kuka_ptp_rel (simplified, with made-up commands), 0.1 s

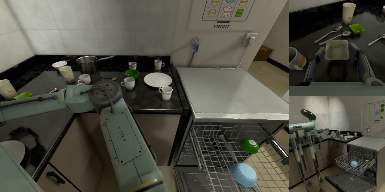R joints -51 102 -95 86 50 -56 -109, 209 775 941, 9 83 -55, 99 -11 0, 67. Torso joints 604. Base. Head 32 39. Camera 229 45 1345, 66 41 -63, 52 -85 0

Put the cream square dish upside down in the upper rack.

PTP_REL {A1 0.62, A2 -0.09, A3 0.22, A4 0.75, A5 -0.50, A6 -0.22, A7 0.95}
GRIP(63.5)
